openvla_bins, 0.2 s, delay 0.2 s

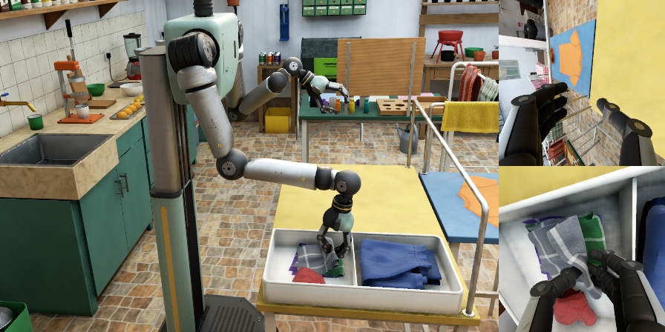R 252 259 1482, -14 90 41, 96 23 -18, 0, tips 0 -7 144, 23 20 147, 0 11 147, -23 20 146. L 349 -236 1843, 79 61 7, -57 70 42, 45, tips 0 32 145, 23 -31 147, 0 -31 146, -23 -31 147. Base. Camera 869, -4 -93 -37

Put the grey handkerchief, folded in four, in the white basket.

129 133 130 126 130 124 0 128 128 128 128 128 128 128 128 128 128 128 128 128 128 128 128 128 128 91 128 128 128 128 128 128 128 128 128 128 128 128 128 128 128
